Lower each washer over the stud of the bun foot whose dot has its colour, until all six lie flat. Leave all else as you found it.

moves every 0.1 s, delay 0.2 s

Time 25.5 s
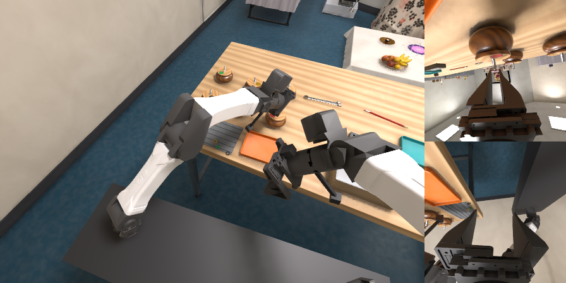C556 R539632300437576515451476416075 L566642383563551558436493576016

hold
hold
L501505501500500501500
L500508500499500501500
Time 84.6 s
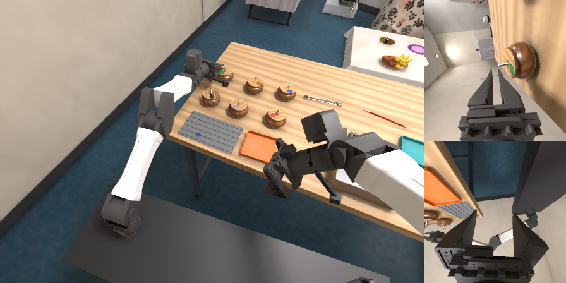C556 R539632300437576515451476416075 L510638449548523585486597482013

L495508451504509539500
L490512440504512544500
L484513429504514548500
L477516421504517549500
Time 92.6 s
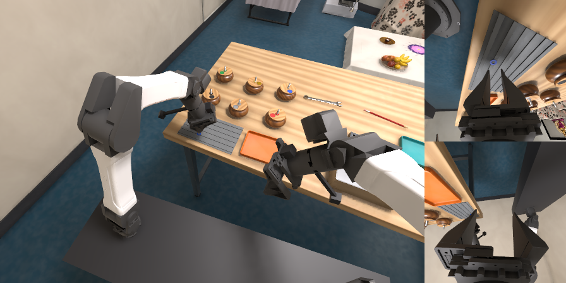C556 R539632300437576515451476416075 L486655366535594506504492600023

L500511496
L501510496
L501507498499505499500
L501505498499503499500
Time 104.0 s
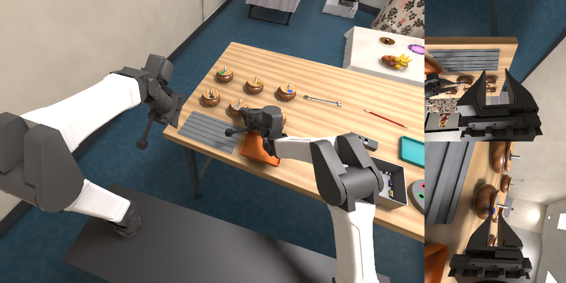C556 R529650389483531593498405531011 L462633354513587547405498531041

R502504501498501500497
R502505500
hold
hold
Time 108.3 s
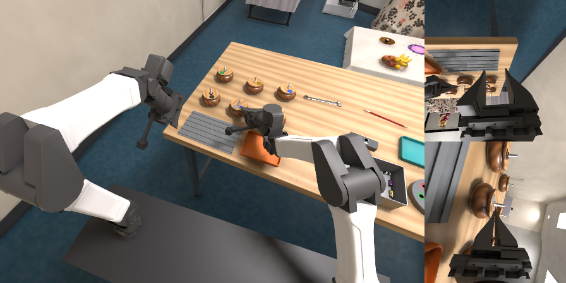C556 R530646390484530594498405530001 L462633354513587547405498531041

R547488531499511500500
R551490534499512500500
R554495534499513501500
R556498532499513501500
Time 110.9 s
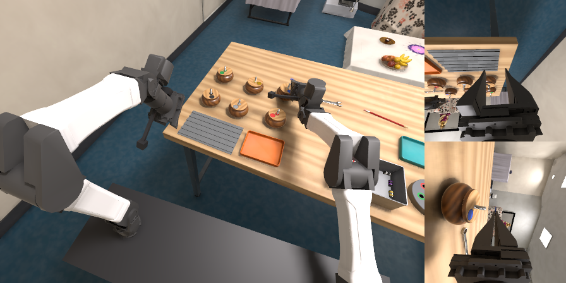C556 R586640423522521595508402519001 L462633354513587547405498531041

R497514500
R497513500
R498513500498499500500
R498510500
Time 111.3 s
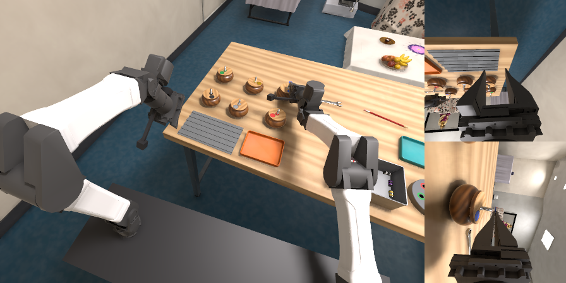C556 R586644423521522595508403521001 L462633353513587547405498531041

R499503499
R499498498500499500500
R499498498
R499499498499499500500
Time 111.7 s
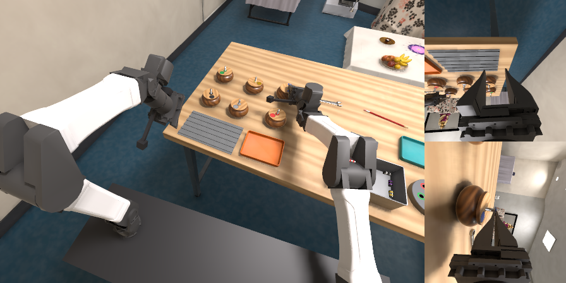C556 R585646422521523595508403522001 L462633354513587547405498531041

R500505499
R500510500498500500500
R500512500
hold
hold
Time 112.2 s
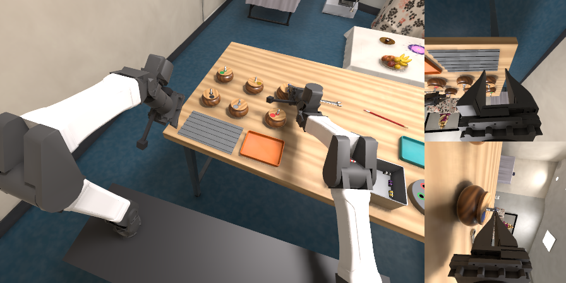C556 R586646422521523595508403522001 L462633353513587547405498531041

hold
R500508500498500500500
R500507500499500500500
R500509500
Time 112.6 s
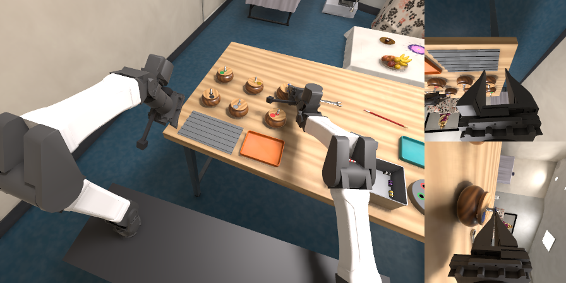C556 R586646422521523595508403521001 L462633353513587547405498531041

R501510500
R501513500498500500500
R500513500
R500513500
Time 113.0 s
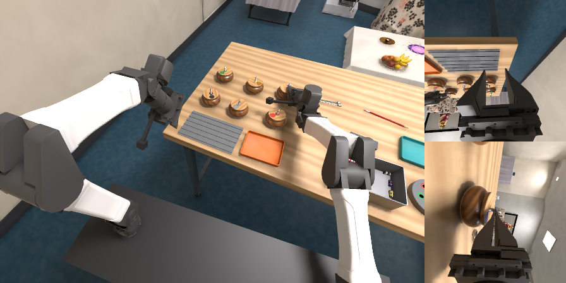C556 R586648422521523595508403522001 L462633353513587547405498531041

R500512500
R501509500499500500500
hold
R500507500
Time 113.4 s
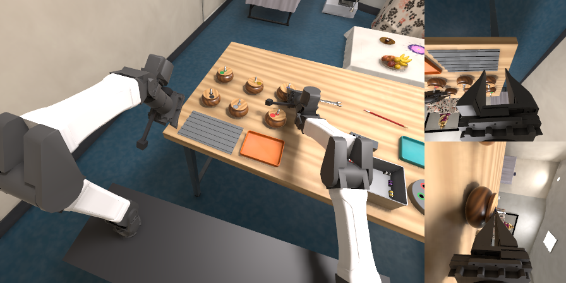C556 R586650423521524595508403522001 L462633353513587547405498531041

hold
hold
R500500500500500500500
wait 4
R500501500500500500512
hold
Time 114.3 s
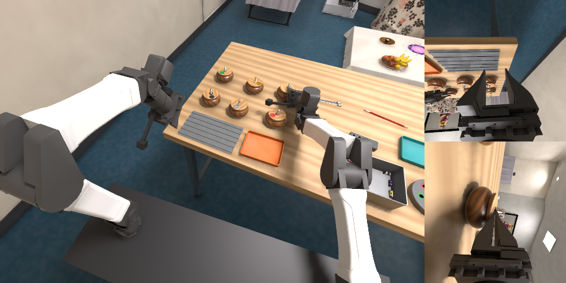C556 R586650423521523595508403522001 L462633353513587547405498531041

hold
hold
R500504498497500500500
R500500498498500500500
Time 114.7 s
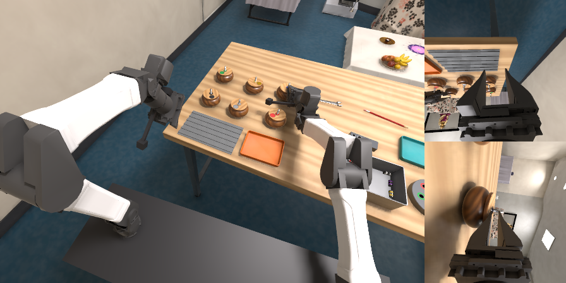C556 R586649423521521595508402520013 L462633353513587547405498531041

R500498498
R500497498
R499497498498499500500
R499497497
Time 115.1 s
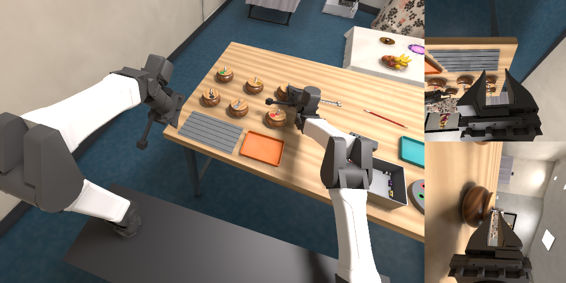C556 R585648423521522595508402520013 L462633353513587547405498531041

R498497496
hold
R498496498499499500500
R498496499
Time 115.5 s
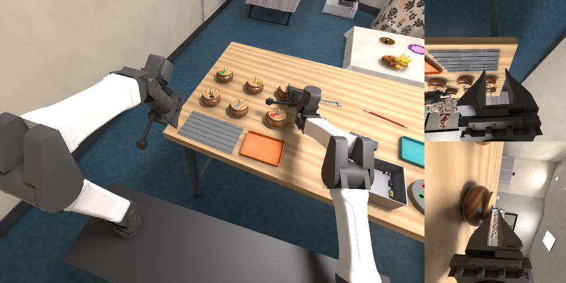C556 R585648422521523595508403522013 L462633353513587547405498531041

hold
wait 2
R499493499501499500500
R498489498501500499500
R498489494498498496500
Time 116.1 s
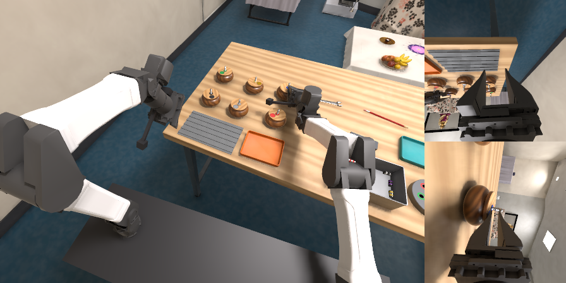C556 R585648422521523595508403522013 L462633353513587547405498531041

R498492487494496492500
R500497474484491482500
R501502458474486472532
R503499441467481465500
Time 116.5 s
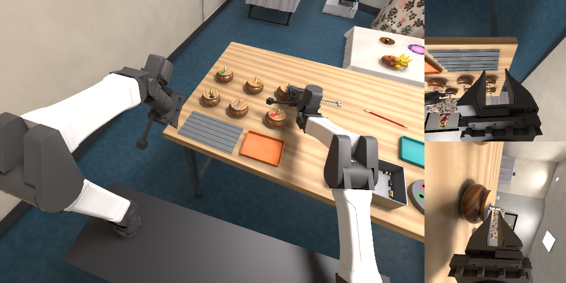C556 R585645420520524595506403523013 L462633353513587547405498531041

R506495426464477460500
R506495413463474460500
R504496404463472462500
R503499398464470464500
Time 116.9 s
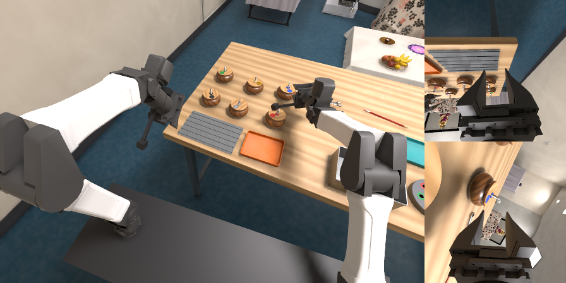C556 R587639405518541590474414544045 L462633353513587547405498531041

R503500394465469467500
R503503393467468470500
R503505392468468473500
R502506391469468476500
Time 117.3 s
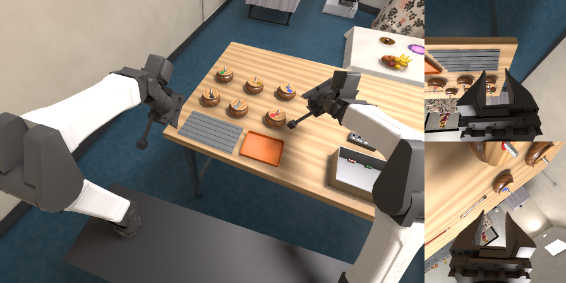C556 R589634379514559579438443554045 L462633353513587547405498531041

R502507391471467478500
R501507392472467481500
R500507394474467483500
R499506400477470486500
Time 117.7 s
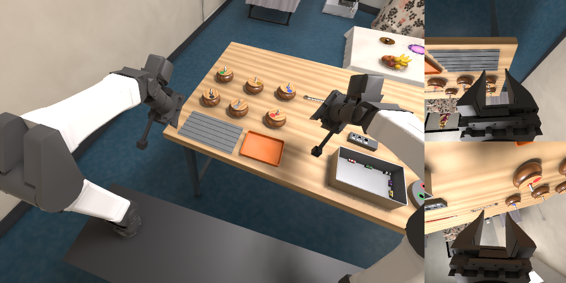C556 R590633351511574566415472545045 L462633353513587547405498531041

R498505408480473488500
R498504426484478491500
R498503446488483494500
R498502466
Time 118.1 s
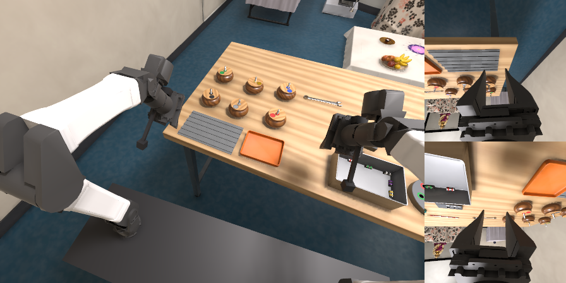C556 R590633324507585553404492525045 L462633353513587547405498531041

hold
hold
hold
hold
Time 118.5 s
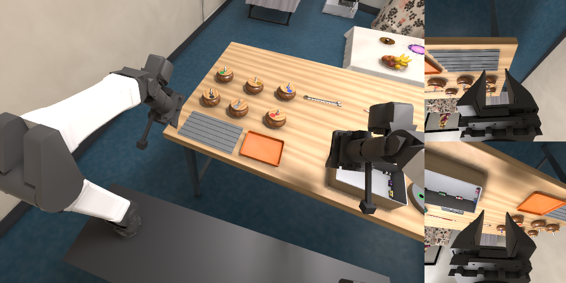C556 R590634314505588547401497516045 L462633353513587547405498531041

hold
hold
hold
hold
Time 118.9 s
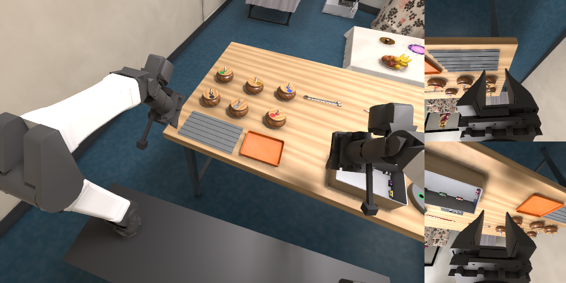C556 R590634313505588547401498515045 L462633353513587547405498531041

hold
hold
hold
hold
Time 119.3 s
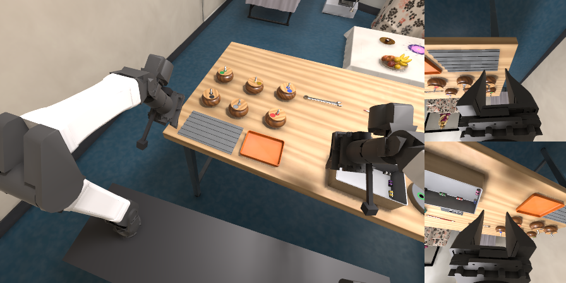C556 R590634313505588547401498515045 L462633353513587547405498531041

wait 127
R500500498499499500500
done
